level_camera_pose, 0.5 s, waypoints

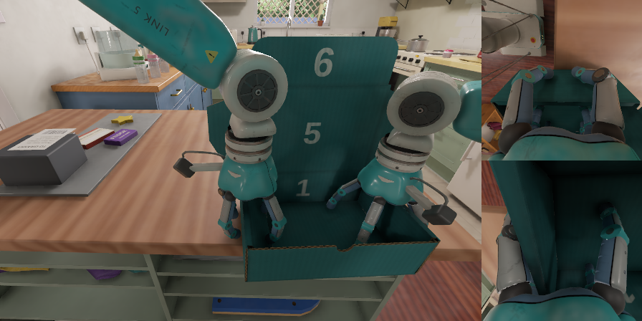R 231 296 273, 2 100 0, -74 1 68, 126, tips 0 -73 124, 73 0 123, 0 73 123, -73 0 123. L 11 269 253, 0 100 -1, -74 1 67, 59, tips 0 29 123, 26 0 123, 0 -44 123, -44 0 123. Base. Head 0 31. Camera 1149, 0 52 85, 100 0 0
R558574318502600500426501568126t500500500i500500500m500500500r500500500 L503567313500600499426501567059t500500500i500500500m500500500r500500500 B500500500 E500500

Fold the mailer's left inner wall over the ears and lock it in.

R558576318504600498427504568117i497500501m500486505 L502569313500600499426501567049t500489500i489500500r500500501
